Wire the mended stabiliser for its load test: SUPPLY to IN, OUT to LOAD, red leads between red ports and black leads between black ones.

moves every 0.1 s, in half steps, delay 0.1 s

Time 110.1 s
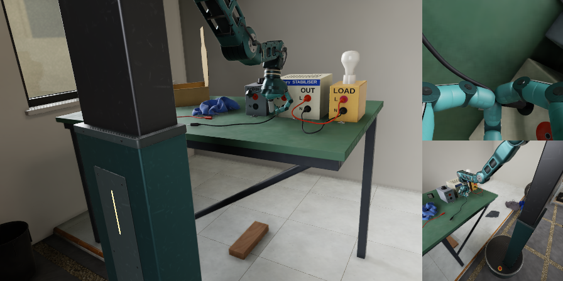C517 R563566546526590536552456573001t500493635i510506639m494504638e521499484

R512496515
R516496520
R521494528i473485474
R528494533
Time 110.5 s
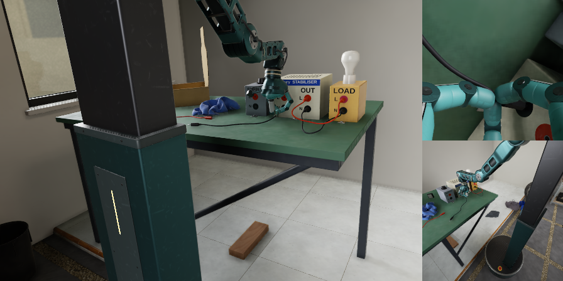C517 R564567547525590535553457573001t500493635i510506639m494504638e523495487

R530492539
R531492541
R524494534
R517494524
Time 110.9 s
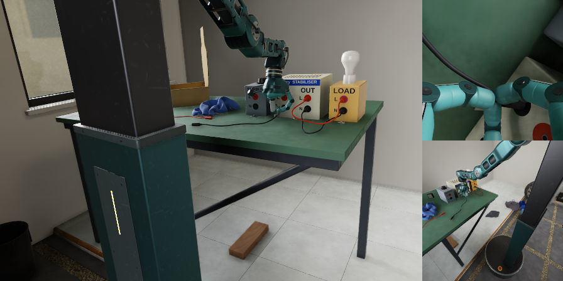C517 R565566548524590535553457574000t500493635i510506639m494504638e525492489

R508494513506502495500
R502496504
R498496498
R498496496
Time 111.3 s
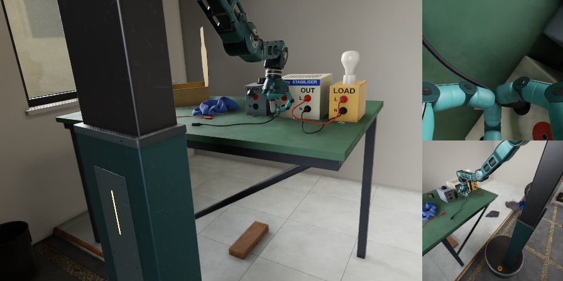C517 R565566548526589537552455573001t500493635i510506639m494504638e522497485

R498496498t500513489
Ri473485473
hold
Ri474485474m525486476
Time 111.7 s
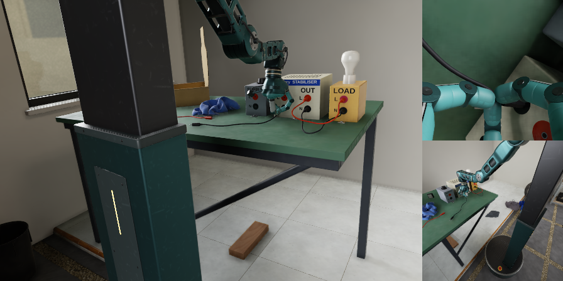C517 R564566548526589536552455572000t500493635i510506640m494504639e522497485

Rt500507493i481489481m519489482
Rt500495498i496498491m502499493
Rt500486502i507504496m490506497
Rt500484503i509505497m487507498
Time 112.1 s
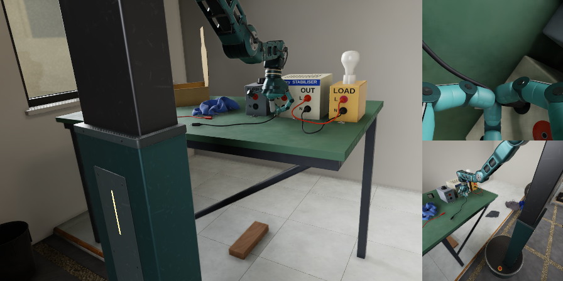C517 R564566548526589536552455572002t500492633i511506638m493504637e522497485

Rt500483505i509505498m487508499
Rt500488503i505503500m493504501
Rt500492502i501501501m498501501
hold
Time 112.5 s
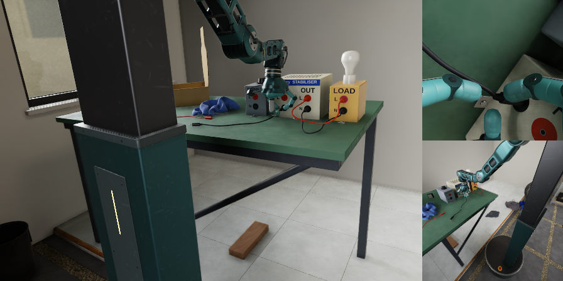C517 R564566547527589537552455572031t500475637i519511636m480511636e521498485

Rt500498501
R500500500t500500501
R500496498t500502500
R498492496t500503500
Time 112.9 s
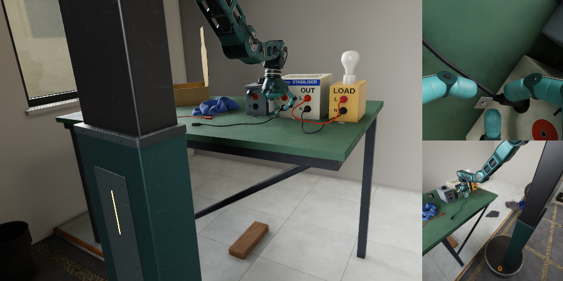C517 R564565547526589537552455572030t500474638i519511637m481511637e521498485

R493480493502500500500m501500500
R491468489504500498500t500503500
R493468489504500498500t500503499
R495476491502500498500
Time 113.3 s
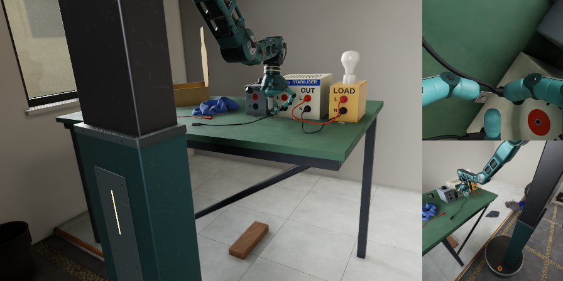C517 R563561546527588538552453571027t500477637i519511637m481511637e519502481

R497488494
hold
R500500502
hold
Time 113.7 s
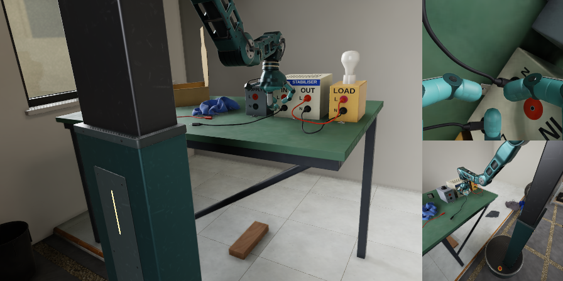C517 R562558545528588539552452571026t500479637i519511637m482511637e518503480

hold
hold
R491498509500494498500
R482496520500486496500
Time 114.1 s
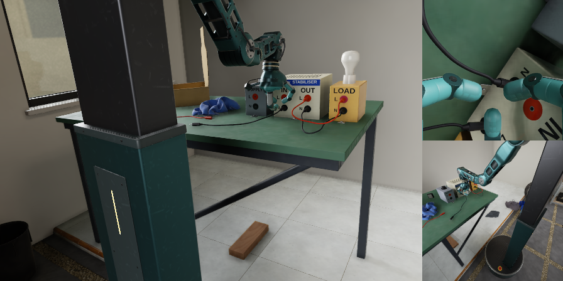C517 R561558546527588540549452573026t500479637i519511637m482511637e518503481

R471494529497476494500
R462494534495470492500
R451496534493466493500
R449500528491466493500
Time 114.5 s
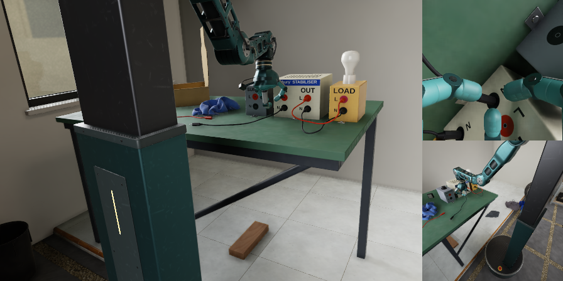C517 R553557552523588542531452582026t500479637i519511637m482511637e514501485

R450502524491464493500
R450504520491464493500
R449506516491466495500
R449506514489466495500
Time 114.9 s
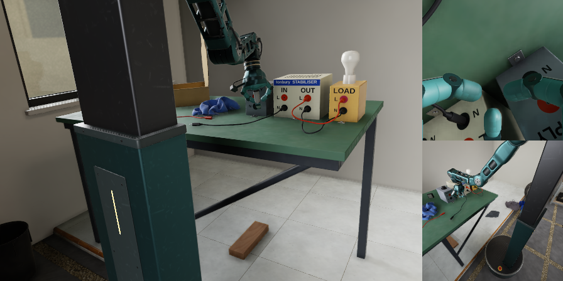C517 R542558557517590541506458590026t500479637i519511637m482511637e509501488

R449506512487466495500
R449506510487466495500
R449506508489466495500
R448506506489466495500
